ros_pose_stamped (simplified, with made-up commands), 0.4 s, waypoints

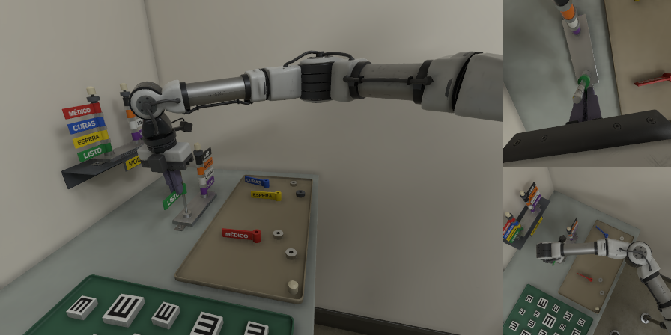R 806 280 109, 10 -14 -99, -81 -59 0, 4. Camera 256 467 381, 73 -57 -38, -63 -78 -5
pose: {position: {x: 0.8062, y: 0.2805, z: 0.1086}, orientation: {x: 0.889, y: -0.450, z: 0.076, w: 0.038}}
gripper: {position: 0.0038}

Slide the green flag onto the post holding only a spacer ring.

pose: {position: {x: 0.8056, y: 0.2811, z: 0.0556}, orientation: {x: 0.889, y: -0.451, z: 0.073, w: 0.038}}
gripper: {position: 0.0002}
